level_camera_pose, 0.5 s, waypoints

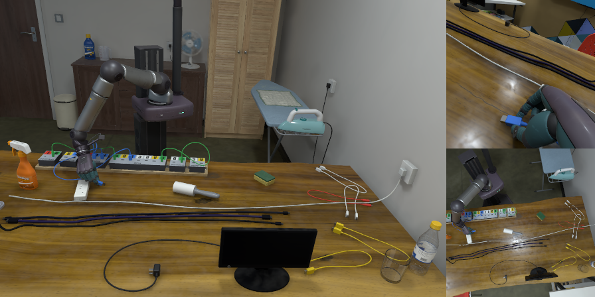R -531 873 1367, 33 94 6, 17 0 -99, 2, tips 15 35 124, 16 60 125, 6 44 68, -10 40 60, -21 40 54. Base. Camera 1647, 3 43 90, 100 -7 0
R367718592533594506517500401002t500500500i500500500m500500500r500500500l500500500 B500500500

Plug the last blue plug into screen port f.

R367710592532595504520498402000t504534483i507466482m500501495r500501497l500502496
